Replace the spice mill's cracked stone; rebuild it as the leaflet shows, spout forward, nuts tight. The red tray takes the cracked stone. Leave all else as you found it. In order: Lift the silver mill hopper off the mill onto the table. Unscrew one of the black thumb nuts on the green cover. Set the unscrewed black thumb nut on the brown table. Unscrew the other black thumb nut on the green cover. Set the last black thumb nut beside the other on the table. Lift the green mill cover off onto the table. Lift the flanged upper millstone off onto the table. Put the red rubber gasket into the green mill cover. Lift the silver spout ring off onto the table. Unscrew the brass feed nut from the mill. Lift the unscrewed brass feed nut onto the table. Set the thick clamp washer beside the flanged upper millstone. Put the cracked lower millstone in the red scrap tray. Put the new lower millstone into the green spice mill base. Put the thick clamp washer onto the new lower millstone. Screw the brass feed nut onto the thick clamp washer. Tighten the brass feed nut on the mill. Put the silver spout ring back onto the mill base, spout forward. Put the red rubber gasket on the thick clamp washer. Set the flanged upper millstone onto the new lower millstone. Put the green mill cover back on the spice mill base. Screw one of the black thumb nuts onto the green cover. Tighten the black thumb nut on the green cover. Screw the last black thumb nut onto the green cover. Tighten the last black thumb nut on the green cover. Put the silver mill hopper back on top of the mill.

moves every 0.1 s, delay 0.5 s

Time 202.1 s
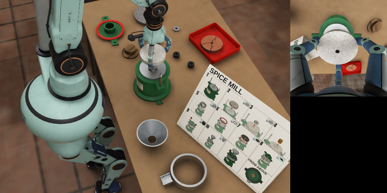C555 R506768487499600501521499598096t500440647i547526647m452527647e447645466

R500501500
R500503500
R499505500
R499505500
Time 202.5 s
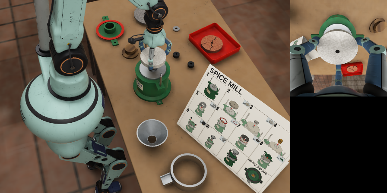C555 R507770486500600500521500598096t500440647i547526647m452527647e449646467

R500504500
R500504500
R500504500
R500504500
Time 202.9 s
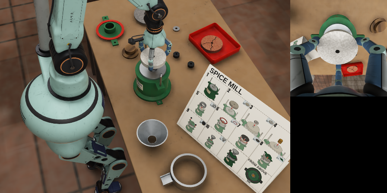C555 R507771486500600500521500598096t500440647i547526647m452527647e449646467

R500504500
R500504500
R500504500
R500504500
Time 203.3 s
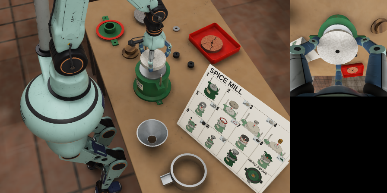C555 R506773486500600500521500598096t500440647i547526647m452527647e451646468

R500504500
R500504500
R500504500
R499504499
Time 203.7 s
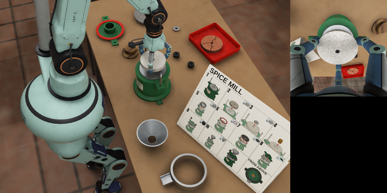C555 R507776486500600500521500598096t500440647i547526647m452527647e453647469

R499504499
R500505500
R500505500
R500504500i471486495
